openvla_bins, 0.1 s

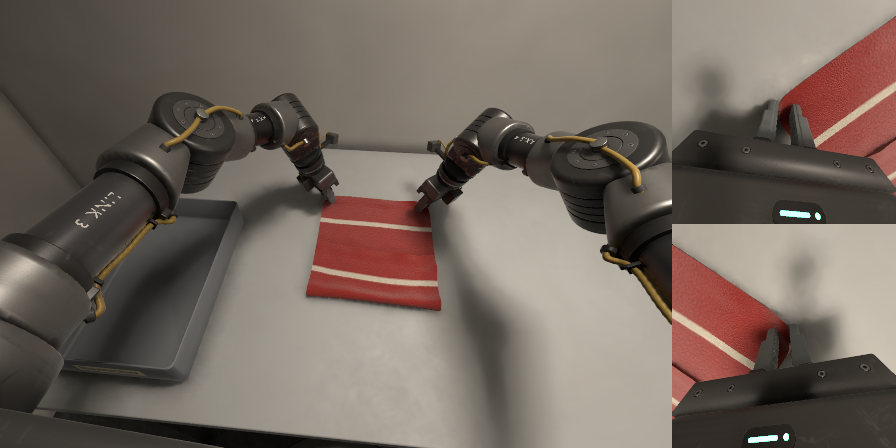R 225 -49 831, -25 45 85, 79 -41 45, 17. L -19 -73 852, 30 52 80, 59 56 -58, 18. Base. Head 8 50. Camera 621, 0 -64 -76

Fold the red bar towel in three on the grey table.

127 128 128 128 128 128 26 128 128 128 128 128 128 23 128 128 128 128 128
